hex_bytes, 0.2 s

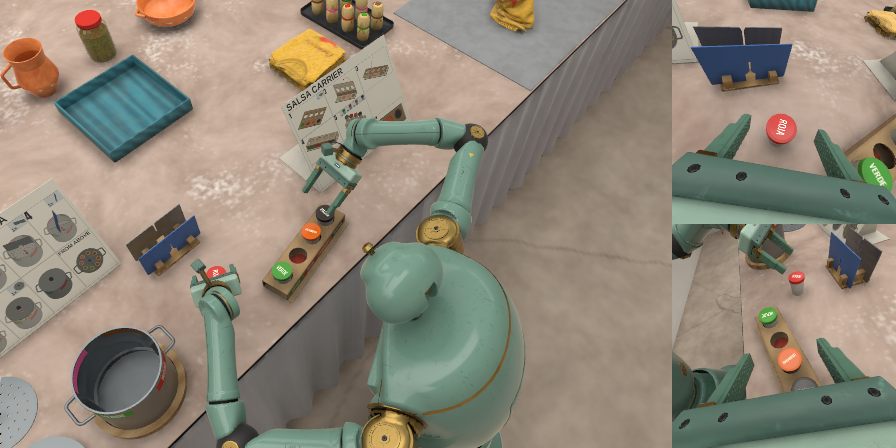R -42 1189 825, -56 64 -52, -68 0 73, 85. L -307 1252 635, -26 65 72, 94 0 34, 85. Base. Camera 1374, 0 85 53, 100 0 0

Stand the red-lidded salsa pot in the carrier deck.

8008008008008008003B17E980282F8008008003A5800800800
